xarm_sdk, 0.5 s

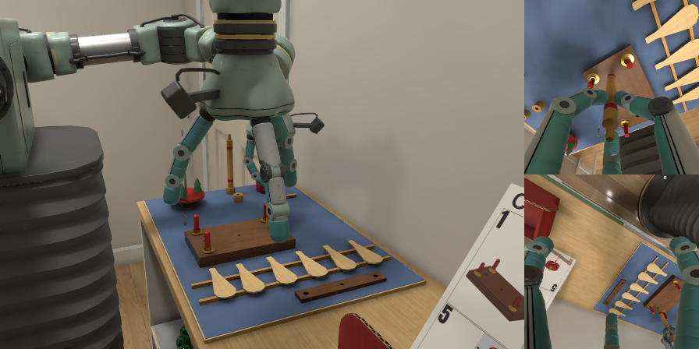R 336 -400 270, 0 0 -100, 0 100 0, 142, tips 0 -82 147, 71 41 147, -71 41 147. L 527 -36 143, 1 1 -100, 0 -100 -1, 10, tips 0 12 146, 12 -6 146, -12 -7 146. Base. Camera 179 -814 447, 37 87 -32, 92 -39 0
right.set_servo_cartesian([336.2, -400.2, 270.4, 179.8, -0.1, -180.0])
right.set_gripper_position(850)
right.move_thumb(0.0, -81.8, 146.7)
right.move_index(70.7, 40.8, 146.7)
right.move_middle(-70.7, 40.8, 146.7)
left.set_servo_cartesian([526.6, -35.5, 143.4, -179.3, -0.3, 0.0])
left.set_gripper_position(58)
left.move_thumb(0.0, 11.8, 145.8)
left.move_index(11.7, -6.4, 145.9)
left.move_middle(-11.6, -6.7, 145.9)
base.move(0.0, 0.0, 0.0)

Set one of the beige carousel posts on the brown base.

right.set_servo_cartesian([336.2, -400.4, 270.3, 179.8, -0.1, -180.0])
left.set_servo_cartesian([527.3, -35.8, 129.2, -179.3, -0.3, 0.0])
left.set_gripper_position(0)
left.move_thumb(0.0, -5.4, 135.6)
left.move_index(-10.7, 6.1, 129.6)
left.move_middle(10.8, 6.0, 129.6)
base.move(0.0, -0.2, 0.0)
